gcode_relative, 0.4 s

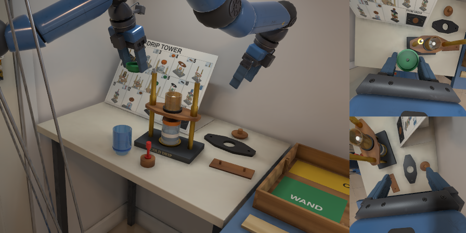R 666 -204 238, 0 37 -93, 100 0 0, 94. L 448 48 268, 37 -1 -93, -3 -100 0, 54. Base. Camera -289 -592 540, 76 50 -40, 58 -81 8

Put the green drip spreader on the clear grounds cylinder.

T2 G91 G1 X39.7 Y-71.0 Z2.1 A-0.1 B-0.4 C-2.6 S44.8
